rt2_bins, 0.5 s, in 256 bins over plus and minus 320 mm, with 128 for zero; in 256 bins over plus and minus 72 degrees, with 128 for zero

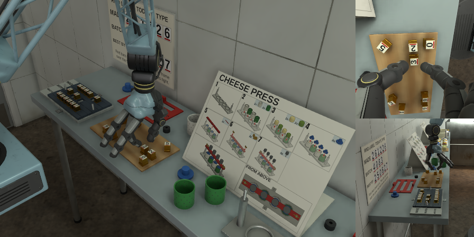R 524 -37 67, -6 0 -100, -99 13 6, 23, tips 0 -24 176, 30 124 157, 0 22 178, -30 124 157. Camera -25 -728 735, 59 58 -56, 71 -71 1

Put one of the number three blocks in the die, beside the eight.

0 128 128 118 128 128 128 218 128 128 128 128 128 128 128 128 128 128 128 128
